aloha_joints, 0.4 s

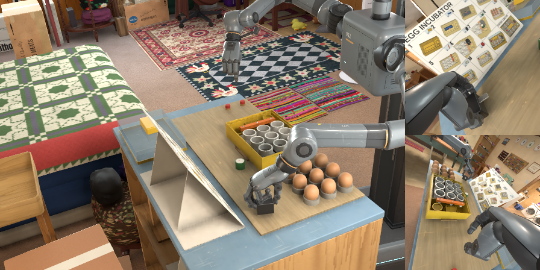R joints 87 89 -79 118 116 -49 -20, 543 -187 963, 0 0 -100, 48 88 0, 9, tips 17 29 123, 25 64 125, 6 44 75, -13 40 66. L joints 24 70 -22 93 66 -56 12, 633 440 837, 1 0 -100, -99 12 -1, 45, tips 16 -15 124, 26 -76 125, 6 -76 125, -14 -42 56. Torso joints 557. Base. Camera 950 1445 1704, -13 -85 -51, -98 20 -9
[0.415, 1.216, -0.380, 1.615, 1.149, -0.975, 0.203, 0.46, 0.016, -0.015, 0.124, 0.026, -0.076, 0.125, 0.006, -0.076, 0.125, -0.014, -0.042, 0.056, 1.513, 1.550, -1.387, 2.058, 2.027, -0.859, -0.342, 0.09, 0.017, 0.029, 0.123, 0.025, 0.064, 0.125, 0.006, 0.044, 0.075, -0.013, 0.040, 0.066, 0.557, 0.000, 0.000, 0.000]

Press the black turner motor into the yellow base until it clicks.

[0.459, 1.243, -0.335, 1.687, 1.372, -1.066, -0.087, 0.31, 0.019, -0.035, 0.120, 0.025, -0.065, 0.123, 0.006, -0.065, 0.122, -0.013, -0.042, 0.056, 1.513, 1.549, -1.388, 2.057, 2.027, -0.859, -0.342, 0.10, 0.017, 0.028, 0.123, 0.025, 0.064, 0.125, 0.006, 0.044, 0.075, -0.013, 0.041, 0.066, 0.557, 0.000, 0.000, 0.000]
